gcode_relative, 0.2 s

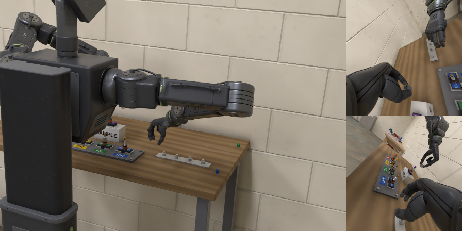R 367 -170 951, 9 19 -98, 41 89 21, 27, tips 13 20 104, 20 59 106, 5 59 105, -8 34 55, -18 33 50. L 472 24 1032, 1 1 -100, -56 83 0, 3, tips 13 -29 104, 14 -50 105, 6 -38 53, -8 -35 47, -18 -35 43. Base. Camera -1072 -769 1567, 89 33 -31, 37 -93 5

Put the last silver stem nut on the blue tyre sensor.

T1 G91 G1 X0.0 Y0.0 Z0.0 A0.0 B0.0 C0.0 S26.7
T2 G91 G1 X-36.1 Y-23.3 Z-11.4 A-0.1 B-0.3 C4.4 S0.0
